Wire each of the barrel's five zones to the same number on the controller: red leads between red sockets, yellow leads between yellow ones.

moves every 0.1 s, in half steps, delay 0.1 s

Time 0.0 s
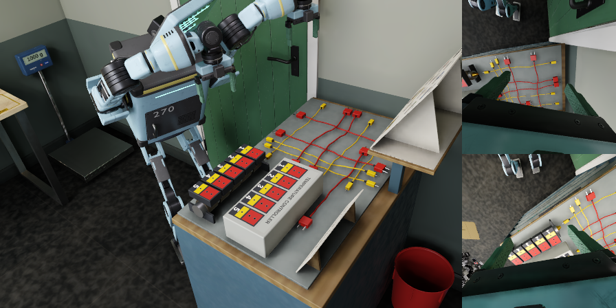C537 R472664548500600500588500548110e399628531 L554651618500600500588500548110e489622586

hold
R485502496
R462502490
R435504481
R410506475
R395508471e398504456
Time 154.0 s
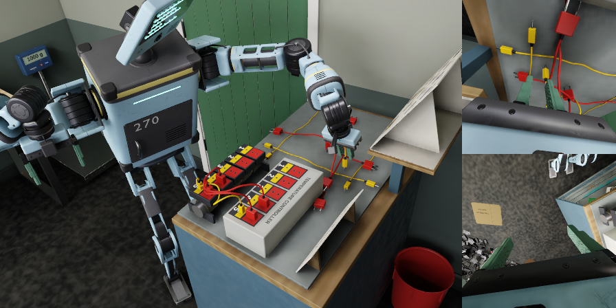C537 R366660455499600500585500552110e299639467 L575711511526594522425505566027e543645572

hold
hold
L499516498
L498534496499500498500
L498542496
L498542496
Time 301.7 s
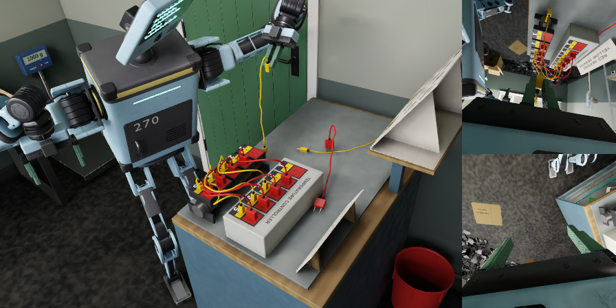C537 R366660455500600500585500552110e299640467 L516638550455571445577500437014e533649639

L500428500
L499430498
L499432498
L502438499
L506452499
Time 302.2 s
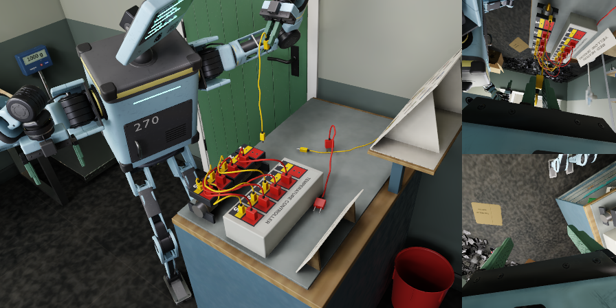C537 R366660455499600500585500552110e299640467 L516619550455571445577500437014e539643625

L511466500
L517482499
L524494501e499496498
L532500499e497496503
L539500499
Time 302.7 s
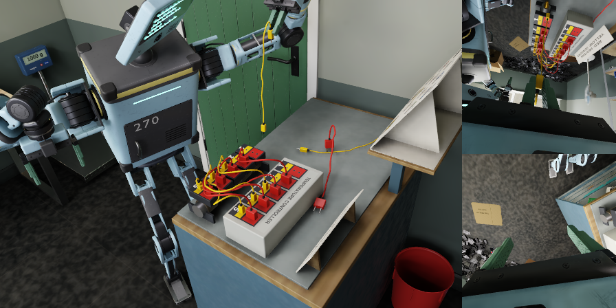C537 R366660455500600500585500552110e299640467 L520614550455571445577500437014e541640621

L545500498
L549502498
L558502497
L562500497
L565502498
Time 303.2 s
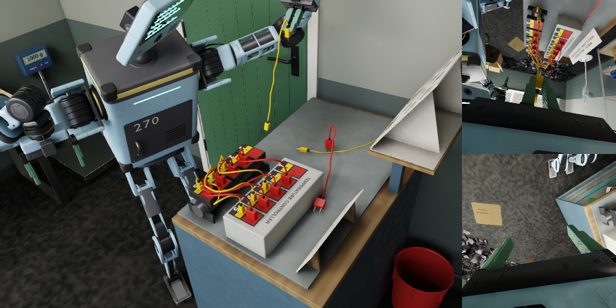C537 R366660455500600500585500552110e299640467 L536614550455571445577500436014e541639618

L565504498
L560514498
L554528499
L548542499
L541552500
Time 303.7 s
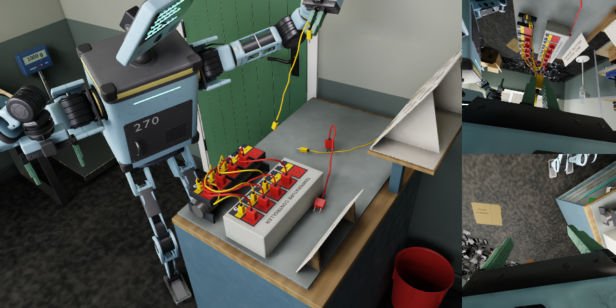C537 R366660455500600500585500552110e299640467 L552620550455571445577500436014e542640616

L534558498
L528558499
L522546499
L515534500
L509520501
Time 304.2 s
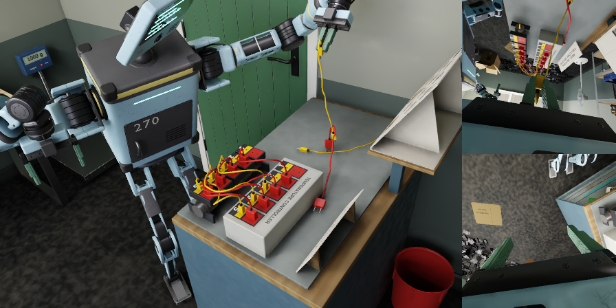C537 R366660455500600500585500552110e299640467 L559633549455571445577500437014e542644620

L503510501
hold
hold
hold
hold
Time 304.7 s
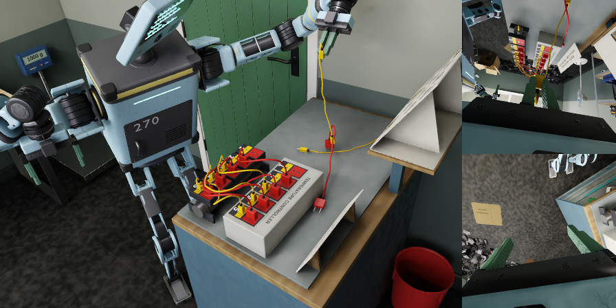C537 R366660455500600500585500552110e299640467 L559635549455571445577500437014e541645621

hold
hold
hold
hold
hold
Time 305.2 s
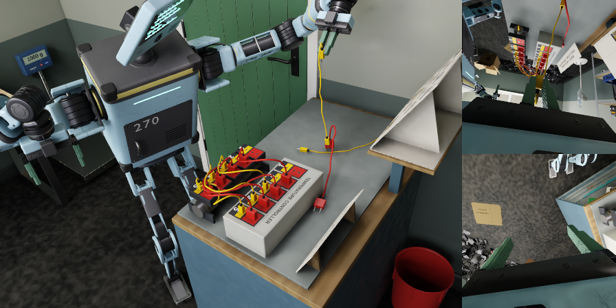C537 R366660455500600500585500552110e299640467 L559635549455571445577500437014e541645621

hold
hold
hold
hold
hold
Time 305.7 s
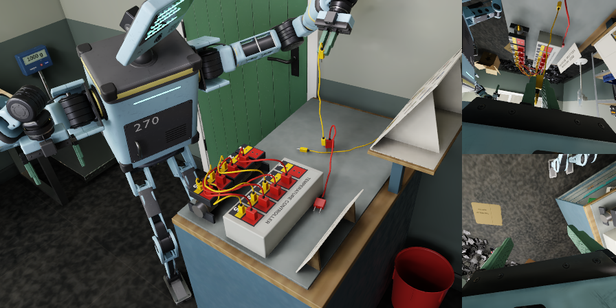C537 R366660455500600500585500552110e299640467 L559635549455571445577500437014e541645621

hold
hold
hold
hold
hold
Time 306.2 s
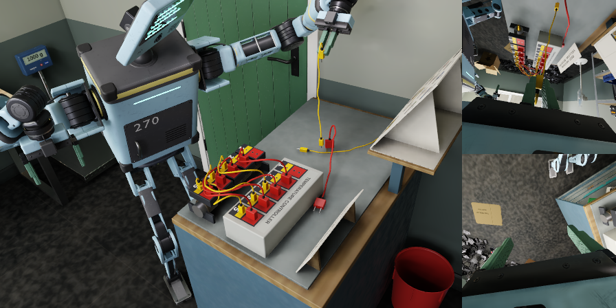C537 R366660455500600500585500552110e299640467 L559635549455571445577500437014e541645621

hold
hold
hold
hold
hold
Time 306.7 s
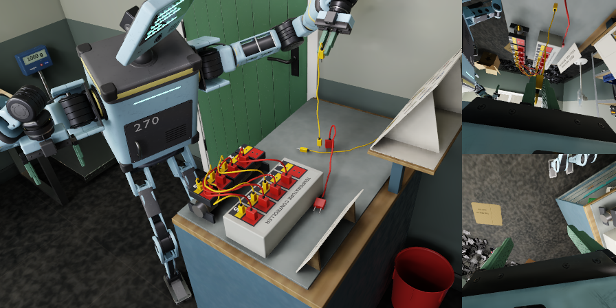C537 R366660455500600500585500552110e299640467 L559635549455571445577500437014e541645621

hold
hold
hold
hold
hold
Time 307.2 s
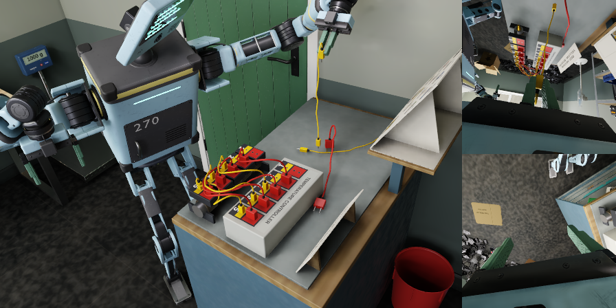C537 R366660455500600500585500552110e299640467 L559635549455571445577500437014e541645621

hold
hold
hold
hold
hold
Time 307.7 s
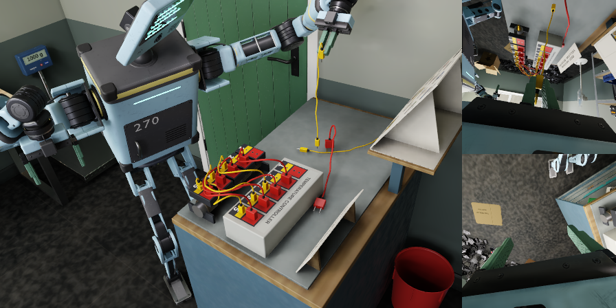C537 R366660455500600500585500552110e299640467 L559635549455571445577500437014e541645621

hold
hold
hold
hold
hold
L502500499
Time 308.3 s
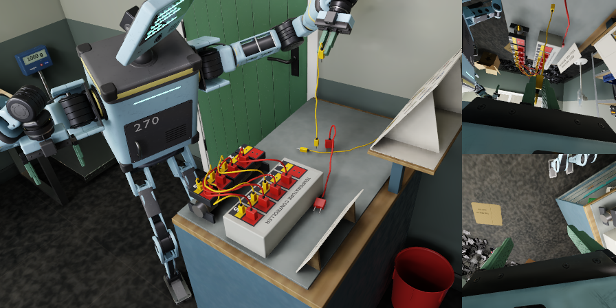C537 R366660455500600500585500552110e299640467 L559635549455571445577500437014e541645621

L503500497 B498500500
L505500491e499494494 B496500500
L506498489e502492488 B493500500
L509498485e504494483 B490500500
L511500480e504494479 B488500500
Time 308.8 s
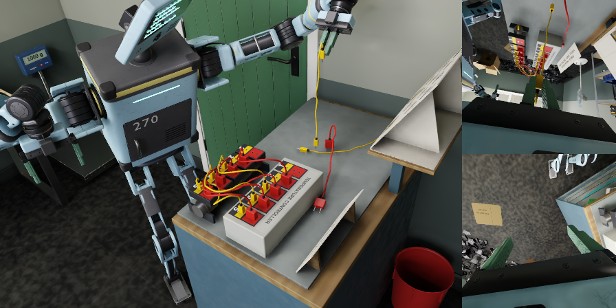C537 R365660457499600501585500552110e297640470 L560635549455571445577500437014e540644621

L513498479 B487500500
L514498477 B486500500
L516502476 B486500500
L514500477 B486500500
L512500477 B487500500
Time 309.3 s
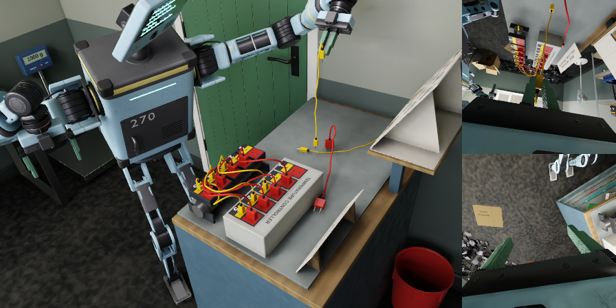C537 R361660464500600500585500552110e293640476 L560635549455571445577500437014e538642621

L511500480 B489500500
L511500485 B491500500
L508500488 B494500500
L504500494 B497500500
hold
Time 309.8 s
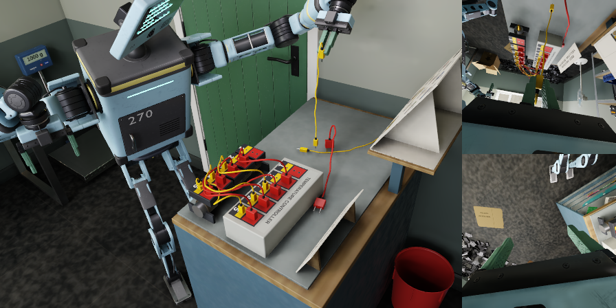C537 R358660468500600500585500552110e291640480 L560635550455571445577500437014e537641620

hold
hold
hold
hold
L498518501
L498538501
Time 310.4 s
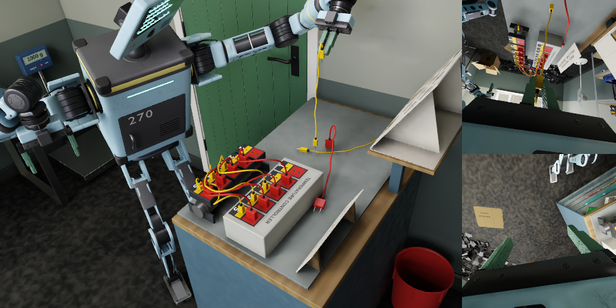C537 R359660467500600500585500552110e291640480 L559635549455571445577500437014e537642621

L497544499
L491542493
L479544481
L469546468
L465548463
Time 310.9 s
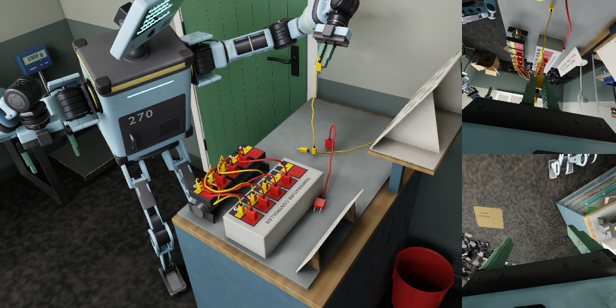C537 R359660467500600500585500552110e291640480 L556648546455571445577500437014e536647627

L463550464
L465558465
L463566464
L456574464
L448578466
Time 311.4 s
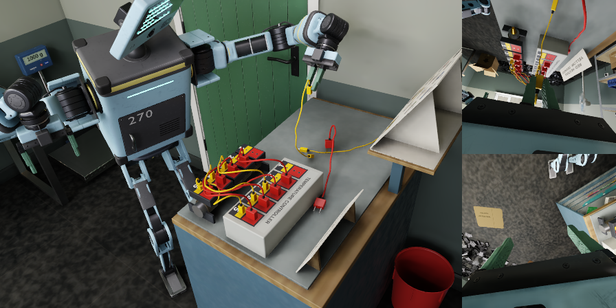C537 R359660467500600500585500552110e291640480 L545664536455571445577500437014e535651630

L429568465
L407552466
L393538470
L386528473e501498502
L384524474
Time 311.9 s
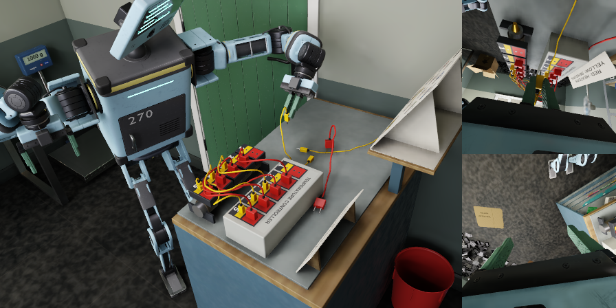C537 R359660467500600500585500552110e291640480 L522680527456571445578500437014e535653632

L386522473
L386524473
L390524473
L407524477
L429528482e508504457
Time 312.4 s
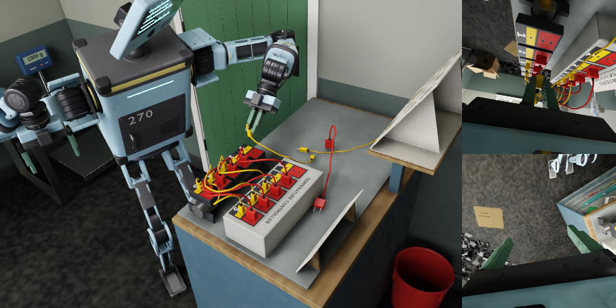C537 R359660467499600500585500552110e291640480 L491686519456571445578500437014e537655621

L454534489
L473540494
L488540498
L498534501
L500520500
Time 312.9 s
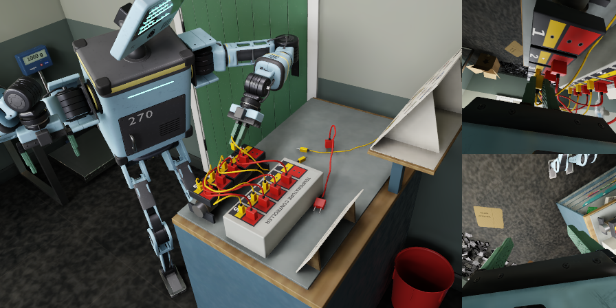C537 R359660467500600500585500552110e291640480 L481695517456571445578500437014e538657617

L502508499
hold
hold
hold
L503512501
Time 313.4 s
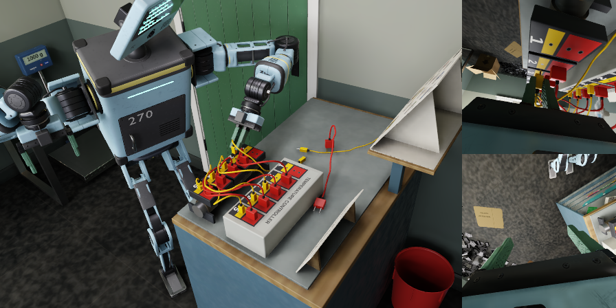C537 R359660467500600500585500552110e291640480 L481698517456571445578500437014e538658617

L503524501
L503526501
L502520499
L500514500
hold
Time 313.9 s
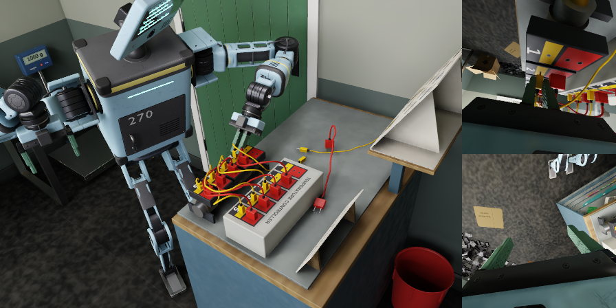C537 R358660467500600500585500552110e291640480 L482703517455571445578500437014e538659617

hold
hold
L500508500
L500514500502498499500
L499520498
L498526496504500498500
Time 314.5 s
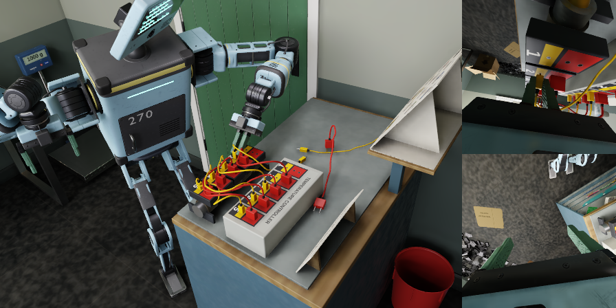C537 R358660468500600500585500552110e291640480 L482704517456570444578500438014e538660617

L498530494
L495530493
L495530493505500496500
hold
hold
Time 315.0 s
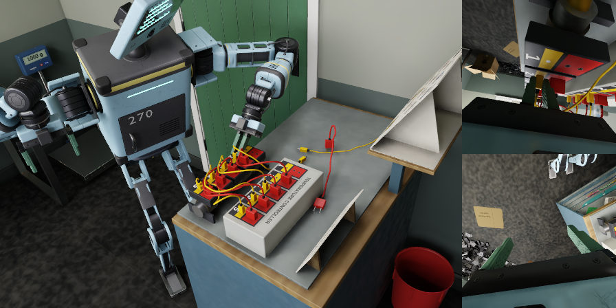C537 R358660468500600500585500553110e291640480 L482705517456570444578499438014e538660617

hold
L498514496504500498500
L500500500
L500498500
L500498500500500500500
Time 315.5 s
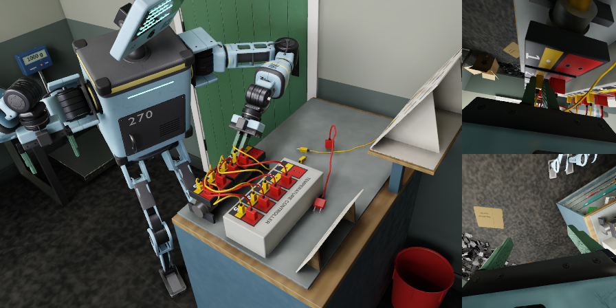C537 R358660467500600501585500552110e291640479 L482705517456571445578500438014e538660617

hold
hold
hold
L500498500500500500510
L500498500500500500507
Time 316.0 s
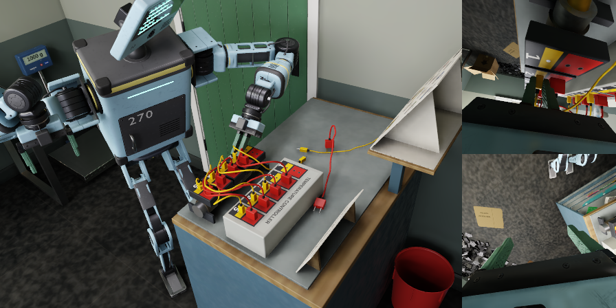C537 R359659467500600500585500552110e291640480 L482705517456571445578500438016e538660617

hold
hold
L508492508
L515476520
L523458527503502497500
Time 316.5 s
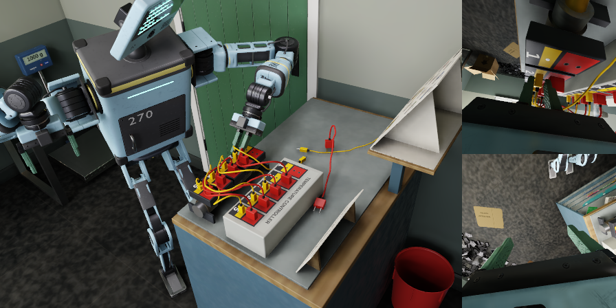C537 R359660467500600500585500552110e291640480 L483702519456571445578500438021e537659620

L524448531510502493500
L523438529516502487500
L524428527524502481500e503462477
L527434523531502476509
L537454519534502472500
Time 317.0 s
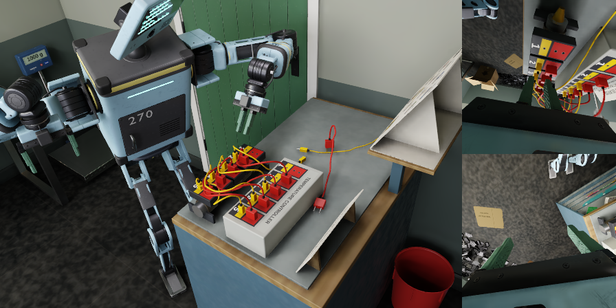C537 R359659467500600500585500552110e291640480 L491685527467585460577500436023e538651619

L548482514532504473500
L557504510530504474500
L551516508525502478500
L537518504519502483500
L533520501514502487500
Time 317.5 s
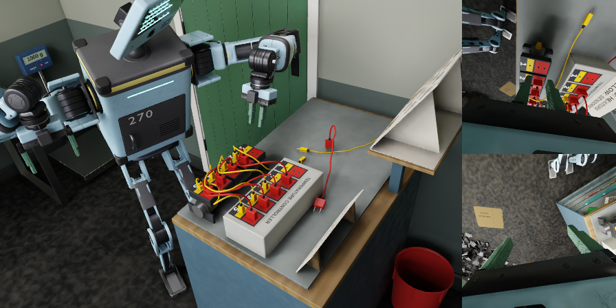C537 R359660467499600500585500552110e291640480 L503685530485598484575500434030e539647609

L538526503516502487500
L552536504520502481500
L567546504526502474500e500498470
L581554507532502469500
L590556507536504467500
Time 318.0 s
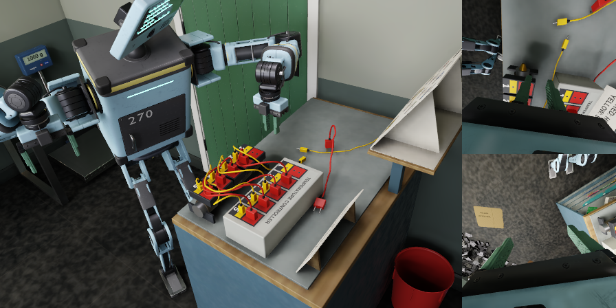C537 R359660467500600500585500552110e291640480 L519695531505600506574500432030e539648601

L590560507536504467500
L586562507533504466500
L570560505527502471500
L547556504518502481500
L527550502509502490500
